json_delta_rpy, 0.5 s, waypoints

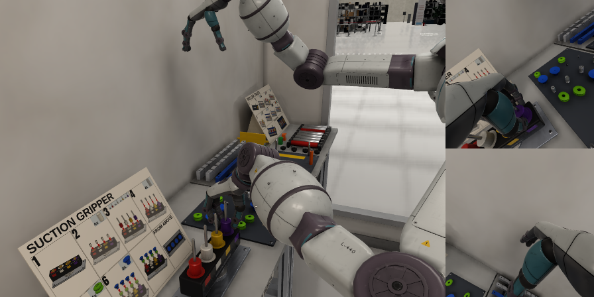R 836 -53 583, 0 0 -100, 100 0 0, 119, tips 21 -14 152, 30 130 154, 6 130 155. L 623 268 114, -2 -1 -100, -100 9 1, 28, tips 23 -34 152, 34 -82 154, 9 -83 154. Base. Camera 261 1032 670, 40 -84 -36, -91 -42 -4

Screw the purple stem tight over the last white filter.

{"right": {"position": {"x": 0.3, "y": 0.1, "z": -0.5}}, "left": {"position": {"x": 2.1, "y": -0.5, "z": 1.7}, "rotation": {"roll": 0.9, "pitch": -0.6, "yaw": 48.0}, "grip": 0.21, "thumb": {"thumb_x": -1.1, "thumb_y": 0.2, "thumb_z": 0.6}, "index": {"index_x": 0.1, "index_y": -2.1, "index_z": 1.1}, "middle": {"middle_x": 0.6, "middle_y": 5.1, "middle_z": 0.8}}, "base": {"forward": -0.1, "left": 0.0, "turn_left": 0.0}}
